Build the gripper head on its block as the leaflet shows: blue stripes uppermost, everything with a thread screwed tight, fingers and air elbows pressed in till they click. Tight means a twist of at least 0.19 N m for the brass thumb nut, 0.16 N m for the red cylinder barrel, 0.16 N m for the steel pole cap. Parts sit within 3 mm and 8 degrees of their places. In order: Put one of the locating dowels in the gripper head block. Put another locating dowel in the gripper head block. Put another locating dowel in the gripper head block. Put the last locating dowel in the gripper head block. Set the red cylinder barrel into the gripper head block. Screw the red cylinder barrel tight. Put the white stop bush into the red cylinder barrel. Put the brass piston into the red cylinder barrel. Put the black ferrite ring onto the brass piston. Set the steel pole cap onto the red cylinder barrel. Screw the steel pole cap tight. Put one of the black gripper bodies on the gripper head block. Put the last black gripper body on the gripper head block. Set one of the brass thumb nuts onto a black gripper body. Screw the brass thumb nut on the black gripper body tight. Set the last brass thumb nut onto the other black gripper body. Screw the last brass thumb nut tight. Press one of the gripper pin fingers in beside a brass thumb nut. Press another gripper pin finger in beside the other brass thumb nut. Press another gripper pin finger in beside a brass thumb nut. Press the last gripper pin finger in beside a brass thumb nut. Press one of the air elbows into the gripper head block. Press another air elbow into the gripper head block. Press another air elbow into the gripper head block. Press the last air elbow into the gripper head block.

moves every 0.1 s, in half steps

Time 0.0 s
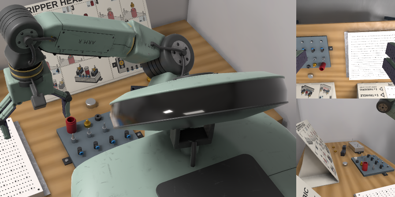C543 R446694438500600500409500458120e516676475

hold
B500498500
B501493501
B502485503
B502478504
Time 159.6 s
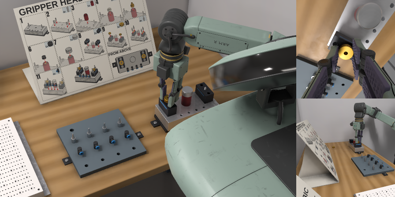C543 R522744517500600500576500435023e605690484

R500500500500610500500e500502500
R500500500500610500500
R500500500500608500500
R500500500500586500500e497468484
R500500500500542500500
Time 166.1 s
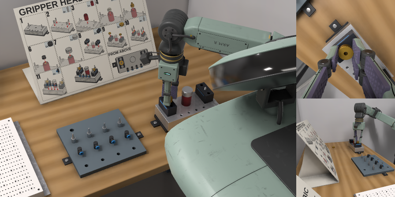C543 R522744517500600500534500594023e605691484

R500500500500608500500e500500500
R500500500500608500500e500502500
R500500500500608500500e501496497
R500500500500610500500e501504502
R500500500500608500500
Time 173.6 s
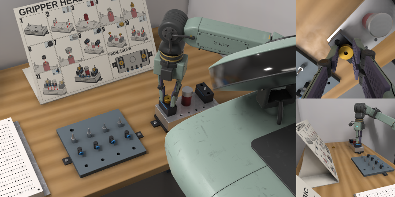C543 R522745517500600500593500464023e605691484

R501500502500562500500
R500500500500546500500e498488494
R500500500500532500500e501508502
R498500501500518500500
hold
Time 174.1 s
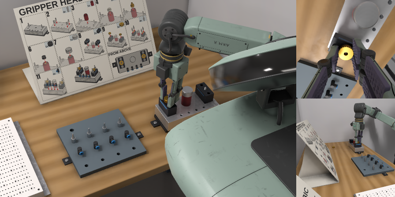C543 R522745517500600500578500437023e605690484

hold
R498500501500514500500
R498500501500524500500
R500500500501518502500
R500500500501508502500
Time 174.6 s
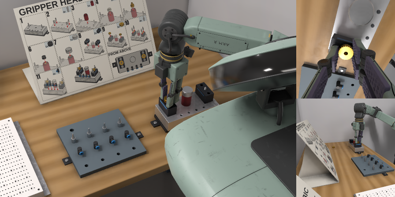C543 R522745517500600500570500428023e605689483

hold
hold
R498500501500502500510
hold
R500500500500500500500
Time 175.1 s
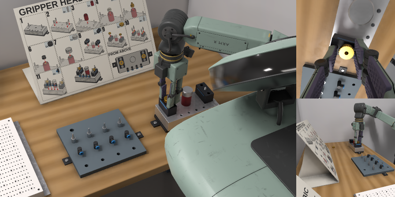C543 R521745517500600500569500428033e605689483

hold
R500488500
R500468500
R504450511500496500500
R509440535500490500500
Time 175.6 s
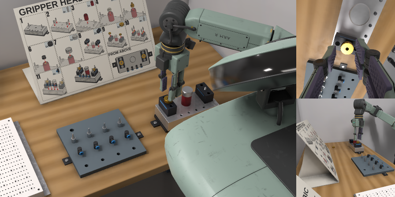C543 R522737519500600500571500429033e605686482

R512458557500478500504
R515494575500460500500
R516522585500446500500
R519534586500440500500
R518536583502436499500
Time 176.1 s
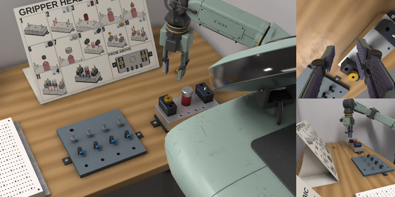C543 R526738540499600499594500466037e600693489

R518538583502432499500
R518540584502430499500
R516540585502430499500
R518540583504434499500
R518540583504438499500
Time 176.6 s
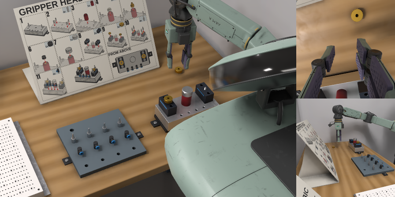C543 R531748562500600499596500528037e592703497

R516544577502444499500
R513548567502450499500
R510546545502466499500
R505536522
R500524506504496501500
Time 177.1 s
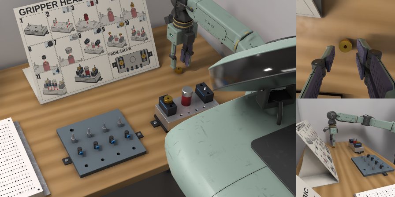C543 R533758575500600499583501556037e585709502

R500512500
hold
hold
hold
R498510501
R497520499
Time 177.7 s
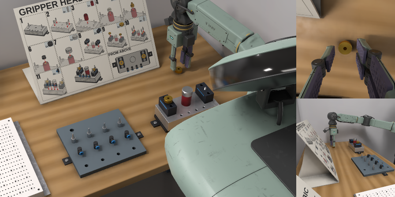C543 R533760575500600501583500556037e586710502

R497524499
R500518500
R500510500
hold
hold
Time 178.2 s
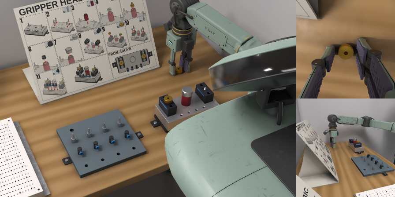C543 R533764574500600500583500556037e587712502

R500500500500500500463
hold
hold
hold
hold
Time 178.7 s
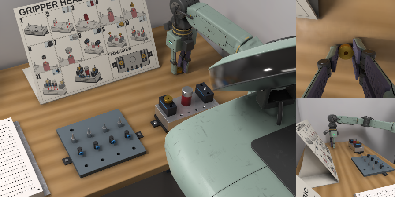C543 R533764574500600500583500556023e587712502

hold
hold
hold
R500478500
R503456495500498500500
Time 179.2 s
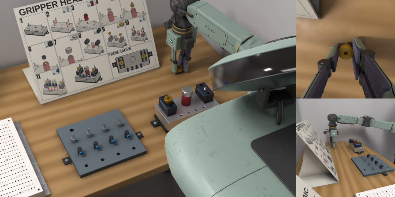C543 R533761574500600501583500556023e587711502

R509444474500484500500
R519446452499468498500
R525452440497452499500e549486470
R527458433498442501500e554478464
R528464430498438501500e555464455
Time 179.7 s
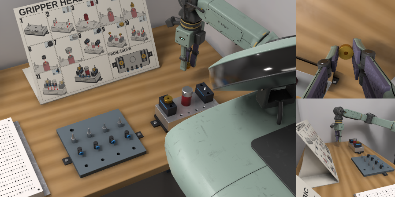C543 R539748560500600501555499583023e597705495

R528466428498436501500
R527466426498432501500
R527466426498432501500e545468450
R529468426497436499500e543466449
R530470428497442499500e543484451
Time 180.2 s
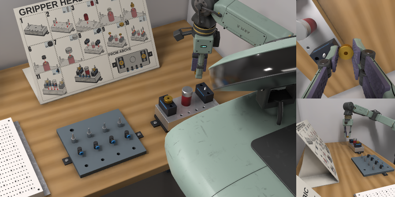C543 R546739541500600501498499600023e610697482

R526486435498452501500
R521504447496466501500
R513516467497482499500
R503522489498494501500
R500516500
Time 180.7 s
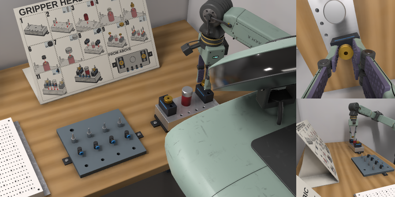C543 R550741531500600500478500597023e618700475

R500506500
hold
hold
hold
R498502501
R500504500
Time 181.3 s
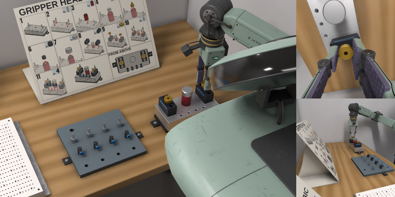C543 R550742531499600500478500597023e618700475

R500506500
R501506502
R500508500
R500508500
hold
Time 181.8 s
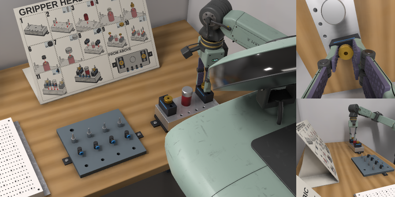C543 R550743531500600500478500597023e618701475

R498502501500500500500
hold
hold
R498502501500546500500
R498502501500590500500
R498502501500608500500
